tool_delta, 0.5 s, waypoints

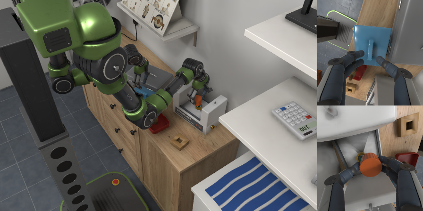R 178 1083 1117, -8 100 -6, -81 -10 -58, 36, tips 0 -27 145, 12 26 146, -12 26 146. L -113 1082 1243, -4 100 -5, 60 6 80, 27, tips 0 22 146, 12 -21 147, -12 -21 147. Base. Camera 1232, -1 71 70, 100 2 0

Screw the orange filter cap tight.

R492472530501500498485t500532488i500472488m500473489 L500499500500500500501t500500500i500500500m500500500 B500500500
